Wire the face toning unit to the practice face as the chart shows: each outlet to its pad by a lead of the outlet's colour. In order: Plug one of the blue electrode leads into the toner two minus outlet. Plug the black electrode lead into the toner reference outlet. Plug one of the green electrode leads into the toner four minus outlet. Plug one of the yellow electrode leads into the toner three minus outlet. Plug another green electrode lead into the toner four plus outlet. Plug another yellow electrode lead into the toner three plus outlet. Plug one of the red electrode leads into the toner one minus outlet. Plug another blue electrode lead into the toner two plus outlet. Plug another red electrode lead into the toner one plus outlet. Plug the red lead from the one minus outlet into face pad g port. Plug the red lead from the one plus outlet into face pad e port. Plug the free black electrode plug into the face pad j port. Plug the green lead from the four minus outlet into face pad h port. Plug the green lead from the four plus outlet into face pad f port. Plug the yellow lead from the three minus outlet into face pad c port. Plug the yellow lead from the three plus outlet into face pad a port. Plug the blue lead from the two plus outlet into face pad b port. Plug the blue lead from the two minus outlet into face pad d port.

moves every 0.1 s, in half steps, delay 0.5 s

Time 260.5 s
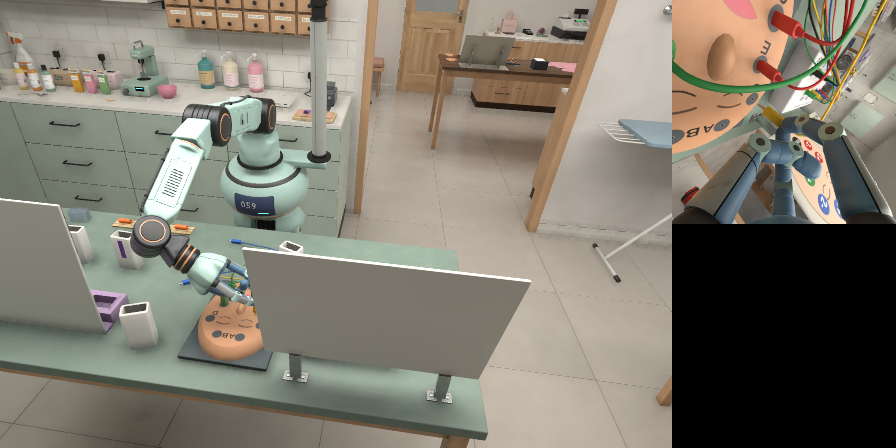C533 R463662418582556489555417491012t500528603i506503643m493503643e424594505

R505504497
R509508494500500498500
R509510494
R507506495
R505502497
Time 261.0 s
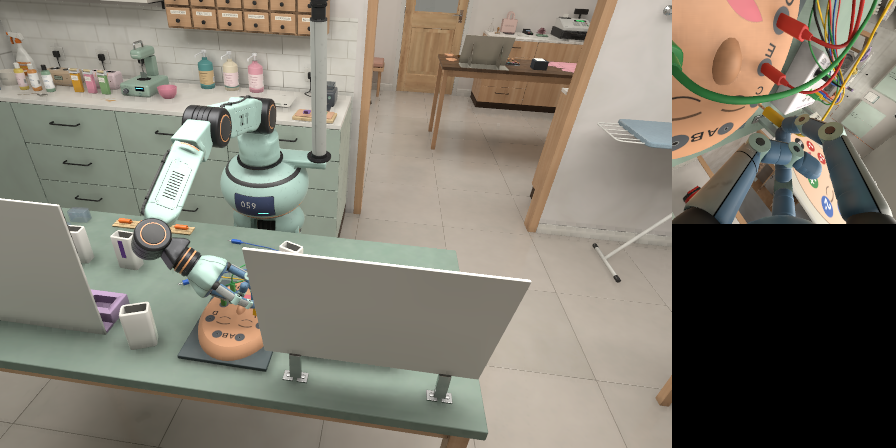C533 R463663418582556488555417491012t500529602i506503643m493503643e424594505

hold
hold
hold
R498502500502500498500
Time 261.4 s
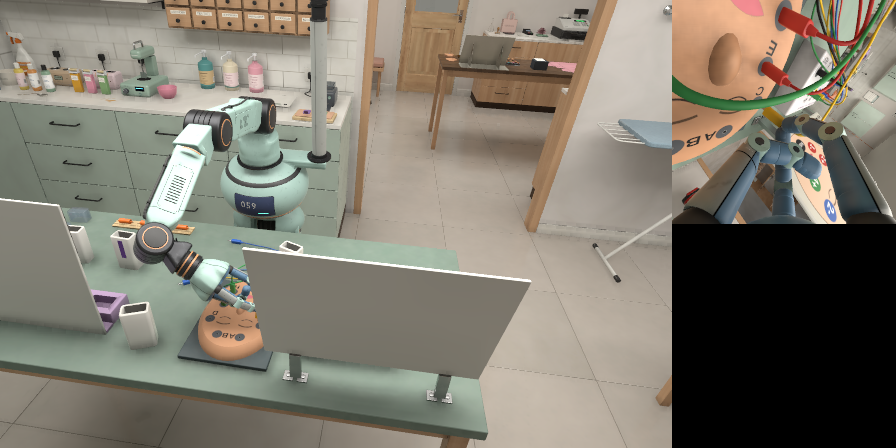C533 R464665417583555489554417491012t500529602i506503643m493503643e425597504

R498502498504500499500
R503506496
R507506495
R508508491
R508510491
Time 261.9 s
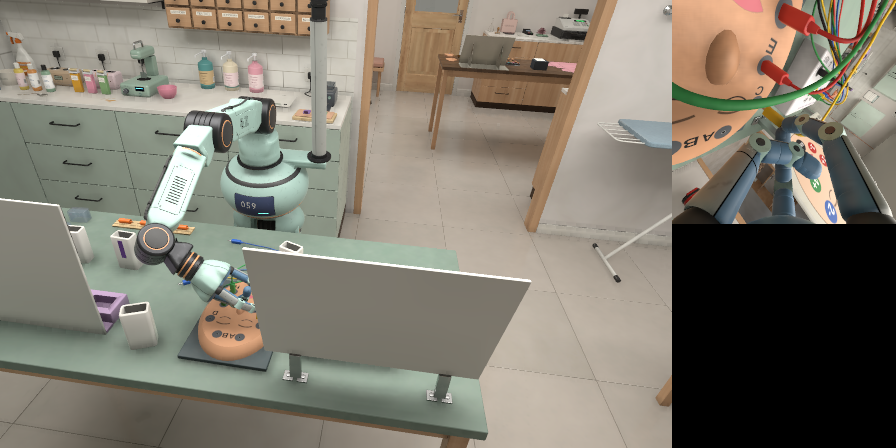C533 R465665417583555488554417491012t500529602i506503643m493503643e425598504

R505510495
R500506498
R496504501
R493504503
